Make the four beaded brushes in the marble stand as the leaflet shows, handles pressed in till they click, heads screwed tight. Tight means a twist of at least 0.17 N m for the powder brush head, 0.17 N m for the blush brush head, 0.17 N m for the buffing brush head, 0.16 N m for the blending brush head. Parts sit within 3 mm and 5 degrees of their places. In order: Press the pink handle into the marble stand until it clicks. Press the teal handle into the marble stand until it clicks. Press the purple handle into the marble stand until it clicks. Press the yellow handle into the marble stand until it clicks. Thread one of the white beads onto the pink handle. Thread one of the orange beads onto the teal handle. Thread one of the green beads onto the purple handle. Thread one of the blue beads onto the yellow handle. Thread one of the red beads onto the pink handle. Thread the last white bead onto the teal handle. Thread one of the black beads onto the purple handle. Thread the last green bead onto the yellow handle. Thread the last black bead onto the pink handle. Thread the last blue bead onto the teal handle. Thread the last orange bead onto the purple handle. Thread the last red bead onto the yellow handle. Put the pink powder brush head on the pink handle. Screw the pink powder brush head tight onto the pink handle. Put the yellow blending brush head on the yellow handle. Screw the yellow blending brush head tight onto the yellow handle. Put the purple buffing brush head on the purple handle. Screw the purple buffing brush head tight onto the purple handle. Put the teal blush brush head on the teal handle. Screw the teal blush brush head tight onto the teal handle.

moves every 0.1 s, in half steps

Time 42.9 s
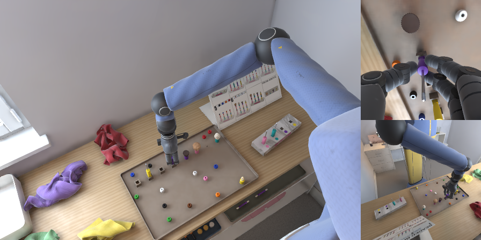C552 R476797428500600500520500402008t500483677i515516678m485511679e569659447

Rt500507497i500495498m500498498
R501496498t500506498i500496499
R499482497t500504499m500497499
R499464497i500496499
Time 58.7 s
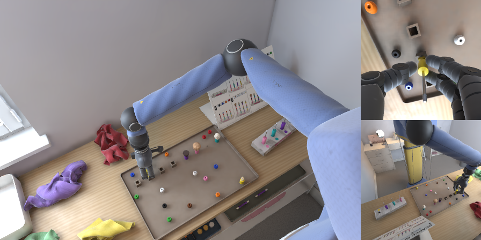C552 R450797412500600500520500402011t500483677i515517678m485516678e543662437

Rt500505500i500496500m500495500
Rt500505500i500496500m500495500
Rt500501500i500499500m500499500
Rt500503498i500498499m500498499
R499496497t500505497i500496498m500497498
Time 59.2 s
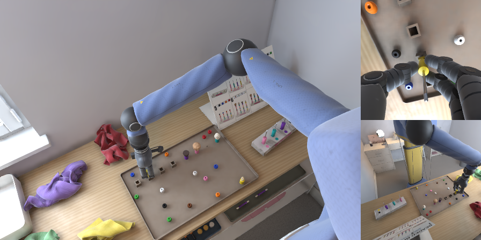C552 R450797412500600500520500402007t500485677i515515678m485513678e543662437

R499482497
R499464497t500506499m500496499
R501454498t500505499
R502452496t500505498
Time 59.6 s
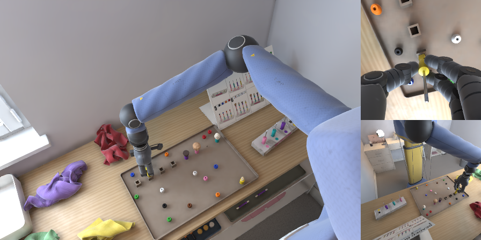C552 R450791412500600500520500402006t500486677i515515678m485513678e544658438

R500454496i500496499
R499458497
R499476497
hold
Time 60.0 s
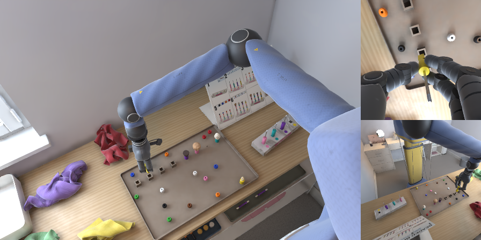C552 R450783412500600500520500402006t500486676i515515678m485513678e545654439

hold
hold
R529492510
R558486522500498500500e553484524
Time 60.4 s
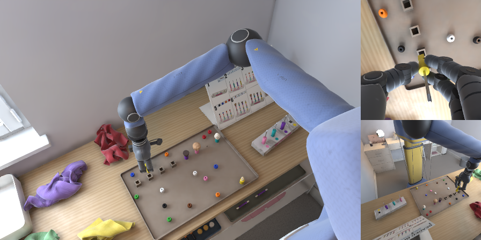C552 R452783413500600500520500402006t500486676i515515678m485513678e547654440

R583482531
R594482535500498500500
R600484537498498499500
R600482537498498499500
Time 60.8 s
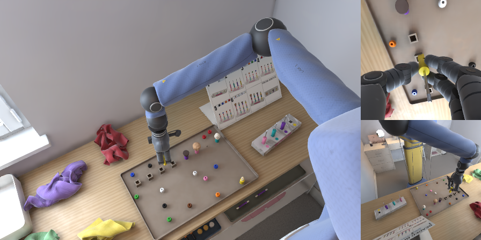C552 R472780421499600500521500402006t500486676i515515678m485513678e567650447

R598482536498498499500e599484521
R598482536499498497500e594480517
R597480538499498497500e594484512
R600482537498498499500e600488509
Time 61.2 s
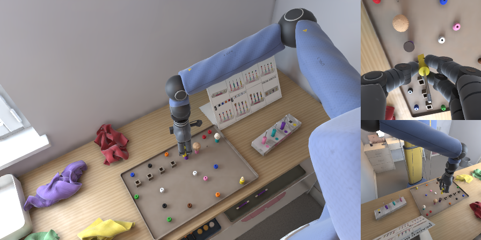C552 R493776430500600499523499403006t500486676i515515678m485513678e589646451

R597480538498498499500e602484505
R597482538498498499500e598486501
R598482536
R597480538499498497500
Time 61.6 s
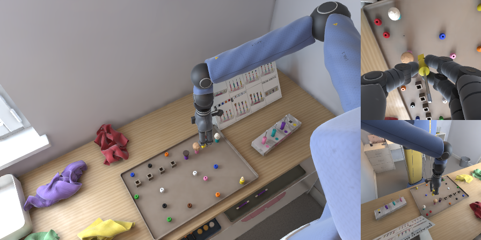C552 R515773438499600498524498403006t500486676i515515678m485513678e613642451

R602482538499496497500
R599480539e603486485
R598482536500498500500e599486479
R597482538
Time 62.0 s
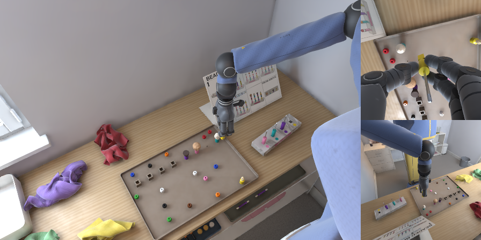C552 R537769447500600497526497404006t500486676i515515678m485513678e636639448

R597482538499498497500
R598482536
R597480538498498499500
R599480539
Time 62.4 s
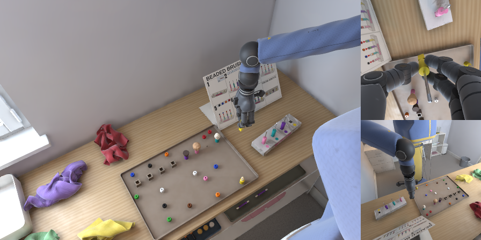C552 R559766456500600496527496404006t500486676i515515678m485513678e657638441

R597482538501498498500e580494463
R598482536501498498500e574492463
R598480536
R600480537499498497500
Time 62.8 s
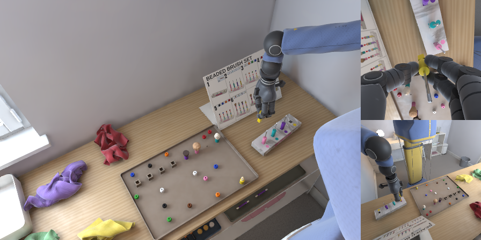C552 R581762465500600496529496404006t500486676i515515678m485513678e674637432

R599482539
R599480539500498500500
R597480538500498500500
R598484536501496498500
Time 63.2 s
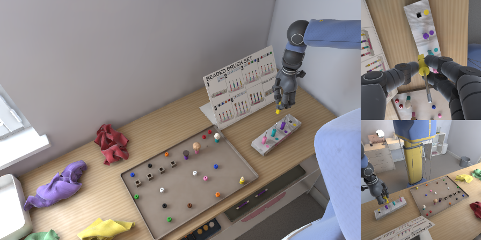C552 R603759474500600495530495405006t500486676i515515678m485513678e688639422

R595492537
R592508536499498497500
R566544523
R538580514
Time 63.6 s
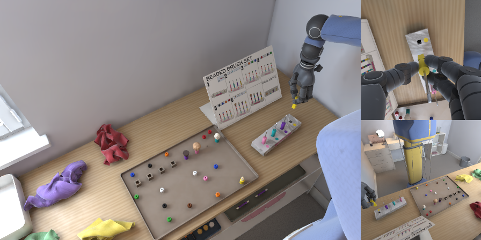C552 R621762481501600494532494405006t500486676i515515678m485513678e695641416

R515598505e480506519
R503594499e471506524
R497574496e474508521
R500554496
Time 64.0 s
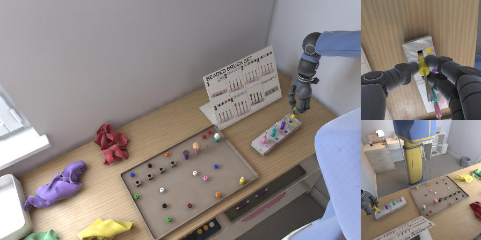C552 R624781483502600493532493405006t500486676i515515678m485513678e690643421

R500528496
hold
hold
hold
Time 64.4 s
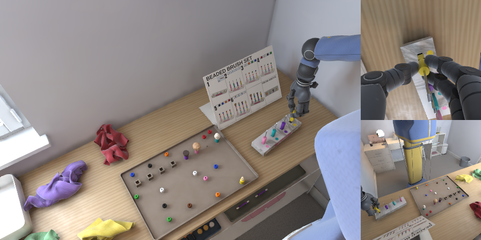C552 R624787482502600494532494405006t500486676i515515678m485513678e689644422

hold
hold
R496502498499504502500
R496508498499506502500t500504499i500495498m500495498
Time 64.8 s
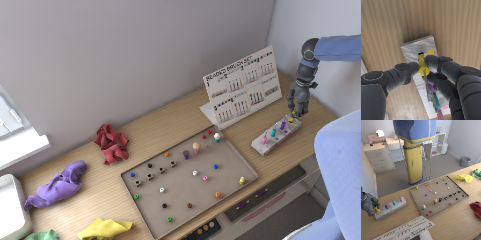C552 R623788483501600494530494405006t500486676i515515678m485513678e689644422

R498512499
R499510497500502500500
R499508497
R499510497
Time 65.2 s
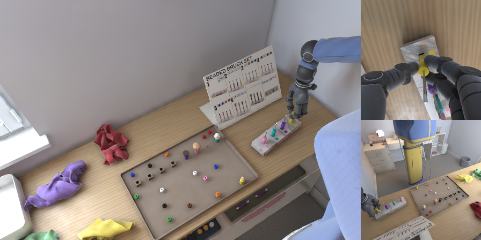C552 R623790483501600494529494404005t500486677i515514677m485512678e687644423

R500518496
R500522496
R499516497m500499500
hold
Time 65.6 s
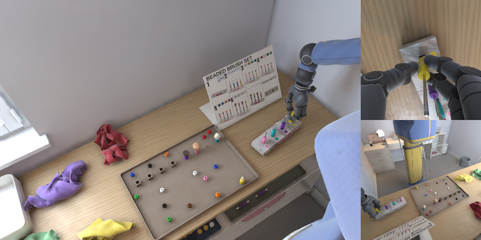C552 R623794483501600493529494404004t500486677i515514677m485510677e686645424

hold
hold
R500502496t500507497i500494498m500497499
R500508496t500516493i500487495m500490496
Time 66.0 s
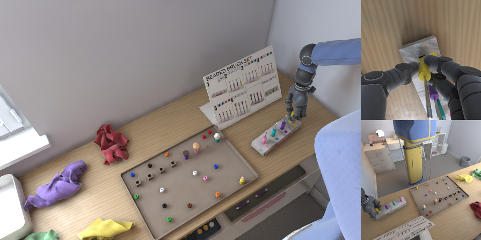C552 R623794483501600494529494404002t500487676i515514677m485510677e686645424

R500514496t500525487i500479491m500483492
R499520497t500527485i500476489m500480490
R502526496i500475489m500484492
R501534494t500525486i500477491m500486493
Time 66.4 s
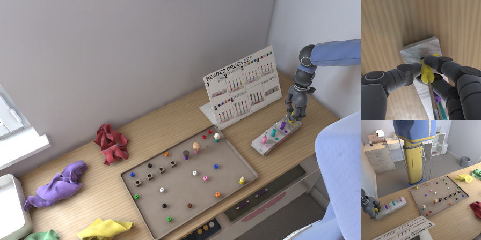C552 R623796484501600494529494404000t500492673i515514676m485502674e684646425

R500534491
R500530491e495520502
R500522491e501518498
R501514489e500506500
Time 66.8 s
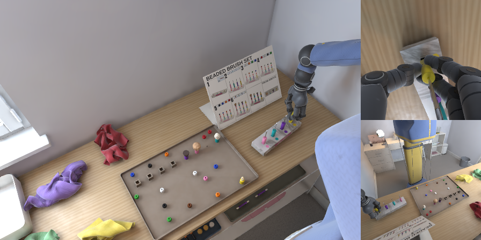C552 R623796484501600493529493405000t500492673i515514677m485502674e684647425

R501504489e504500497
R500498491
R498496490
R498498490
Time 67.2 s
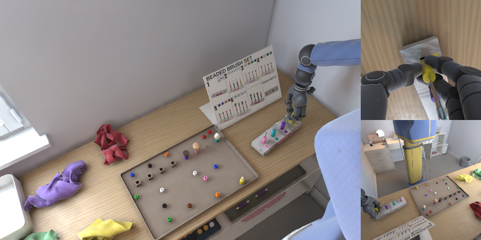C552 R623795483501600493529493405000t500493673i515515677m485503674e685647424

hold
hold
R500504496
R502510496
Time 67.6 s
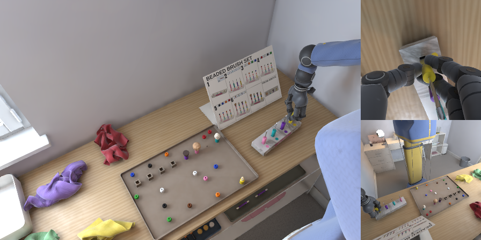C552 R623796483501600494529494405000t500493673i515515677m485503674e685647424

R502518496
R501526494
R501534494
R501542494
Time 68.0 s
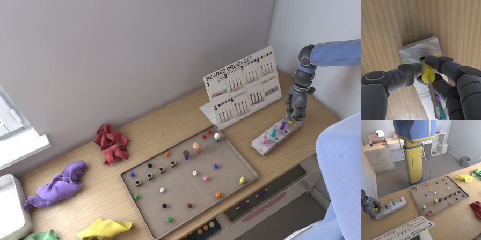C552 R623796483501600493529493405000t500493673i515515677m485502674e684647425

R501544494
R502540492
R502530492
R500518491
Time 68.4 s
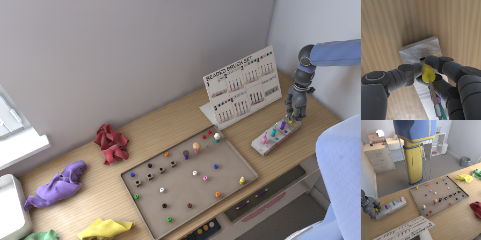C552 R623796484501600492529492405000t500493673i515515676m485502673e683647425

R500506491
R500496491
R500494491
hold
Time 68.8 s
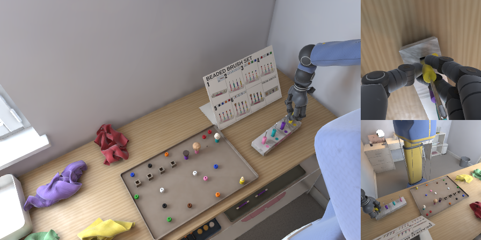C552 R623796483501600493529493405000t500493673i515515677m485502674e685647424

hold
hold
R499496497503512493500
R497496501505522485500
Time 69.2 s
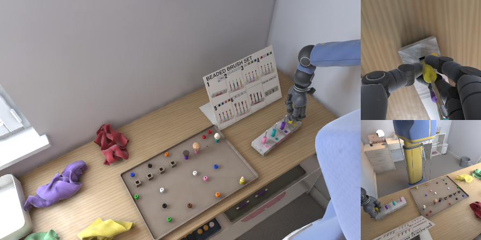C552 R623796483504600495523494403000t500493673i515515677m485502674e685647424

R496496503505526480500
R496494503505526480500
R498494499503516488500
hold
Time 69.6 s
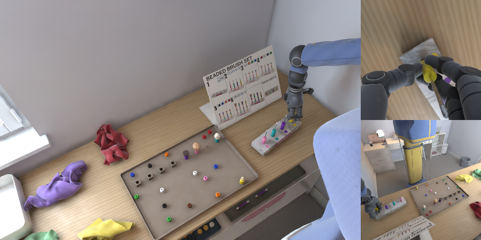C552 R623795484513599496508495400000t500493673i515515677m485502674e680648428

hold
hold
R498500499
R497502501
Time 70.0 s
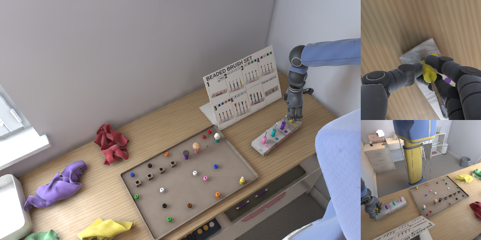C552 R623796484513599496508495400000t500493673i515515677m485502674e679648428

R498504499
R499504497
R500504496
R499506497
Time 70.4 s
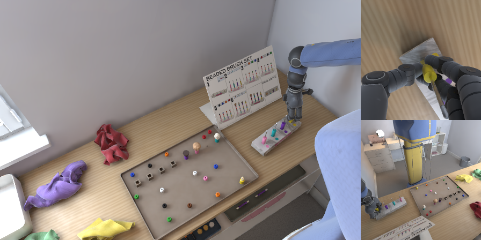C552 R623797484514599496508495400000t500493673i515515677m485502674e679648429

R501504498
hold
hold
hold
hold
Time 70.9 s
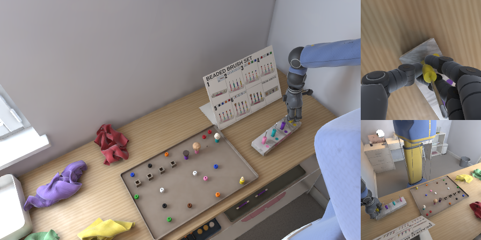C552 R623797484514599496508495400000t500493673i515515677m485502674e679648429

R499502497
R499508497
R499510497
R499508497i500476489e483504512
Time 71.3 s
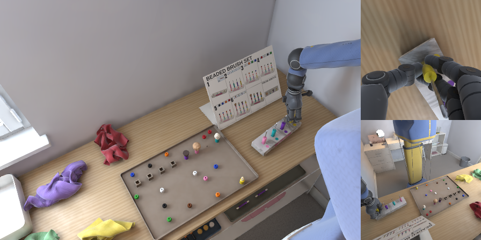C552 R623799484514599496508495400000t500493673i515515677m485502674e678649429

R499504497t500513493i500482493m500495497
R499498497500500500500t500497500i500496498m500509501
Rt500485503i500505500m500519503
Rt500483504i500507501m500521505
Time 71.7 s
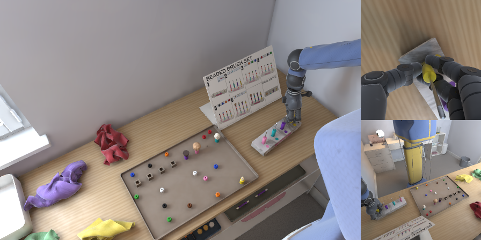C552 R623800484514599496508495400000t500489674i515518677m485505673e677649430

Rt500487503i500506501m500523505
Rt500495501i500504501m500523506
Ri500503501m500524506
R501496489500498500500m500525506
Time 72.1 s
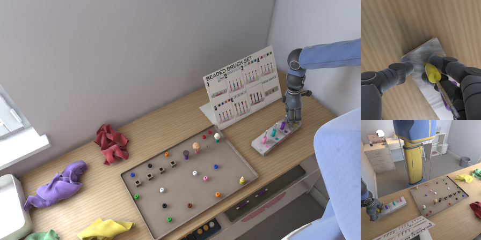C552 R623800485513599497508495400019t500476677i515522678m485513675e677649430

R502490487500492504500m500525506
R503482490502484510500m500510502
R504478491503480512500i500499500m500492499
R503478493503478512500m500488498
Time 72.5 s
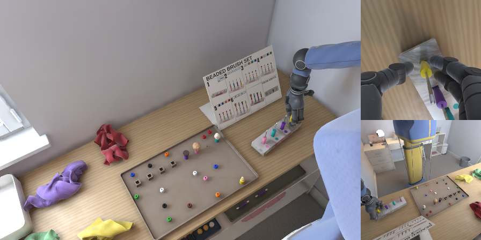C552 R623797483508600499519497402029t500476677i515524679m485533680e683647426

R503478493503478512500i500498500m500490498
R503480495501480512500m500495499
R501486494500488509500
hold
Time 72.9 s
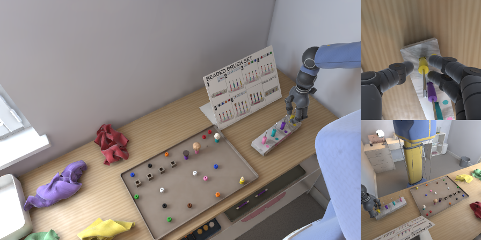C552 R624794482501600500532500405024t500476677i515522678m485523678e690646421

Rm500499500
hold
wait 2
R502498496
hold
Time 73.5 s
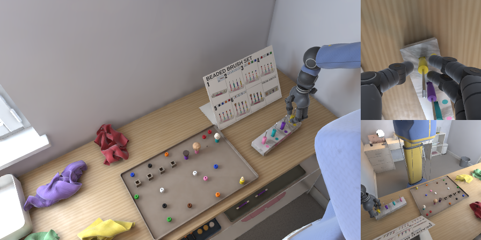C552 R624794482500600500532500405023t500476677i515522678m485522678e690646420

R502496496
hold
hold
hold
R497504496
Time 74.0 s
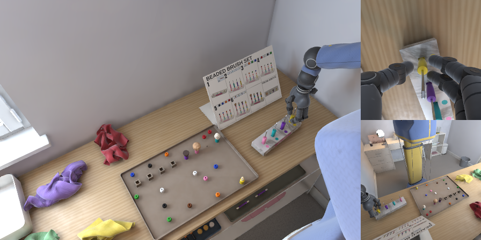C552 R624794482500600500532500405023t500476677i515522678m485522678e691646420

R496510494t500504500i500495500m500496500
R498506495t500505500i500494500m500495500
Rt500505500i500494500m500495500
Rt500505500i500494500m500495500
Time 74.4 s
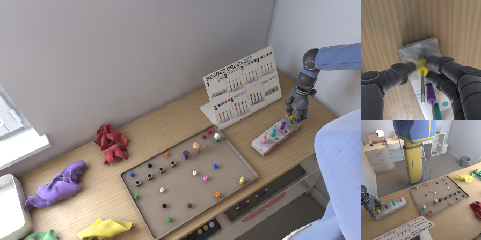C552 R624796482500600500532500405014t500481677i515517679m485518678e690647421

Rt500505500i500494500m500495500
Rt500505500i500494500m500495500
Rt500500499i500499499m500495500
Rm500494500
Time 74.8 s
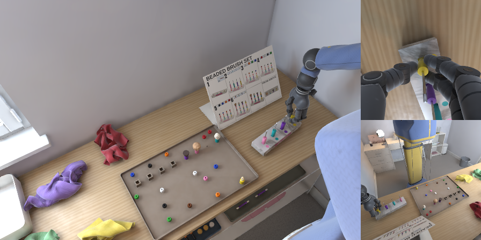C552 R624796482500600500532500405007t500483677i515514679m485513678e690647421

Rm500498500
Rt500506499i500495499m500499499
Ri500494499
Ri500495499m500499499
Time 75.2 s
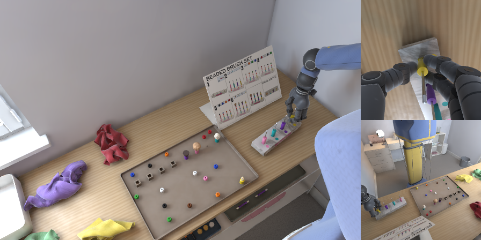C552 R624796482500600500532500405006t500484677i515513679m485512678e690647421

Rm500497498
Ri500495498
hold
R499498497t500507497i500493497m500496499
R499504497t500514494i500488495m500491497
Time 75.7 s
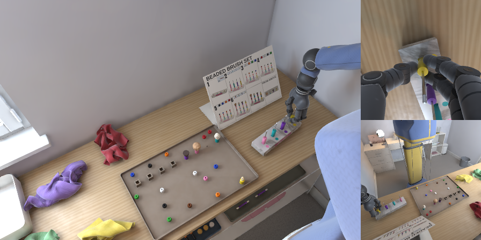C552 R624796482500600500532500405005t500484677i515513679m485511678e690647421

R499510497t500522489i500481492m500485493
R500516496t500528485i500477489m500480490
R500522496t500530484i500474488m500480490
R500522496t500529484i500475488m500480490
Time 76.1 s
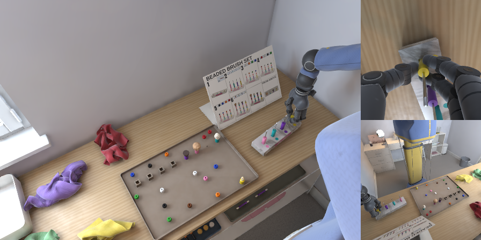C552 R624797482500600500532500405000t500487675i515512677m485507676e689647422

R501518494
R501510494
R501502494
R501492494
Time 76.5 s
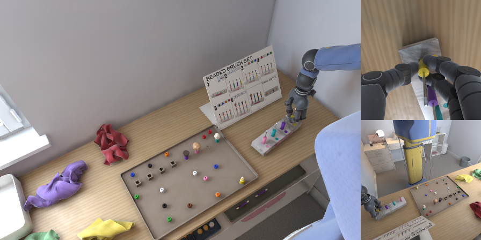C552 R624797482500600500532500405000t500487675i515512678m485507676e689647421

R501486494
R501486494
hold
hold
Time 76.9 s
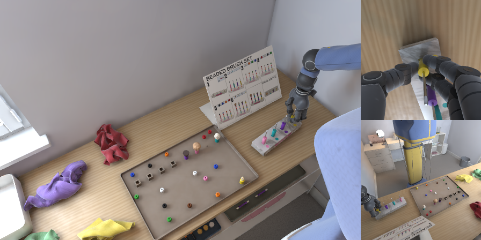C552 R624797482500600500532500405000t500487675i515512678m485507676e690647421

R497486496
hold
hold
R498494499
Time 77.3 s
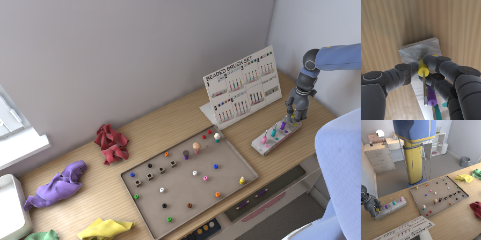C552 R624797482500600500532500405000t500487675i515512678m485507676e690647421

R498498499
R499496497t500523489i500480491m500486493
Rt500507496i500494496m500500498
Rt500494500i500506499m500511501
Rt500492501i500508500m500513502
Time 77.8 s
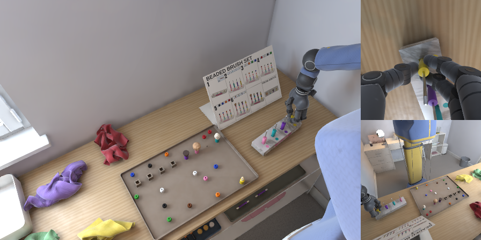C552 R624797482500600500532500405004t500485675i515514677m485509676e689647421

Rt500491502i500508501m500514503
Rt500495501i500506501
Rt500499500i500502500m500502500
R502496496i500499500
